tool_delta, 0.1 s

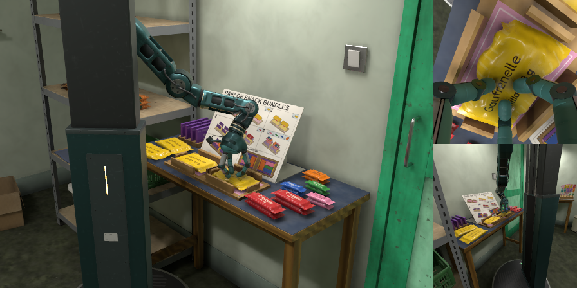R 66 687 1560, 0 100 0, 74 1 67, 27, tips 0 -23 149, 18 11 148, -18 10 148. Base. Camera 730, 0 34 94, 100 -1 0

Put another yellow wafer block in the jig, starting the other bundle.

R500500483500500500520t500490504i511506504m489507504 B500500500
